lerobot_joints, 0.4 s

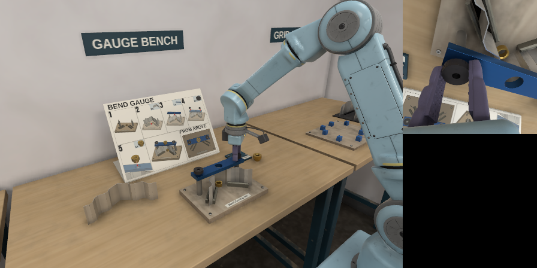R joints 3 24 16 109 -23 56 -34, 518 69 110, 0 0 -100, -58 82 0, 28. Torso joints 474. Camera -10 550 492, 77 -51 -39, -56 -83 -3
{"j1.pos": 3.5, "j2.pos": 24.4, "j3.pos": 15.6, "j4.pos": 108.6, "j5.pos": -23.4, "j6.pos": 56.4, "j7.pos": -33.8, "grip.pos": 39, "t1.pos": 473.8}

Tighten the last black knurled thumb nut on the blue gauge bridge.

{"j1.pos": -6.5, "j2.pos": 25.2, "j3.pos": 2.6, "j4.pos": 106.0, "j5.pos": -17.0, "j6.pos": 57.4, "j7.pos": 12.1, "grip.pos": 0, "t1.pos": 473.9}
